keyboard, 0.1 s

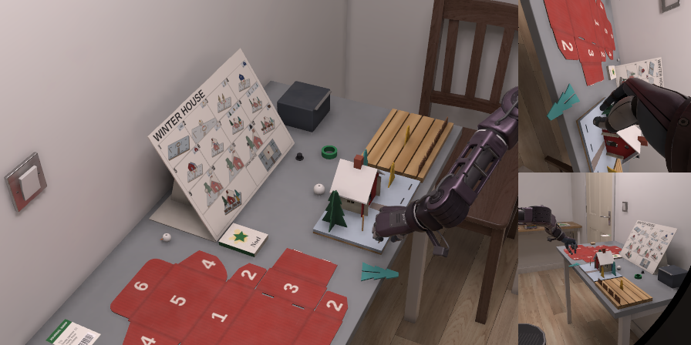R 219 1147 1172, 1 88 48, -100 -3 7, 6, tips 13 25 105, 13 52 105, 5 36 63, -8 34 56, -18 33 50. Base. Camera 1242, -3 63 78, 100 5 0

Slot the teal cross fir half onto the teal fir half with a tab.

> d4 f4 w4 i5 q6 l3
